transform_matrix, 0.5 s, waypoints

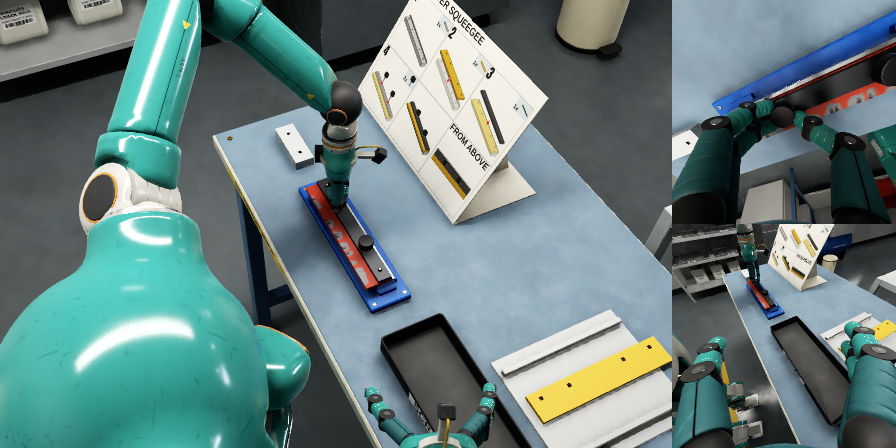R 335 -47 243, 24 86 -45, 96 -26 2, 126, tips 0 -75 146, 12 74 147, -12 74 147. L 333 456 69, -1 1 -100, -27 -96 0, 17, tips 0 17 145, 12 -19 147, -12 -14 146. Base. Camera 114 -440 1120, 15 62 -77, 97 -23 1
right matrix: 0.104 0.965 0.241 0.335 0.440 -0.263 0.859 -0.047 0.892 0.016 -0.452 0.243; gripper: 0.126; thumb: 0.000 -0.075 0.146; index: 0.012 0.074 0.147; middle: -0.012 0.074 0.147
left matrix: 0.962 -0.274 -0.010 0.333 -0.274 -0.962 0.008 0.456 -0.011 -0.005 -1.000 0.069; gripper: 0.017; thumb: 0.000 0.017 0.145; index: 0.012 -0.019 0.147; middle: -0.012 -0.014 0.146
base: 0.000 0.000 0.000

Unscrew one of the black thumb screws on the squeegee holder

right matrix: 0.105 0.965 0.241 0.335 0.440 -0.263 0.859 -0.046 0.892 0.016 -0.452 0.243
left matrix: 0.671 0.741 -0.011 0.335 0.742 -0.671 0.011 0.457 0.001 -0.016 -1.000 0.070; gripper: 0.002; thumb: 0.000 -0.006 0.134; index: 0.012 0.001 0.139; middle: -0.012 -0.001 0.140
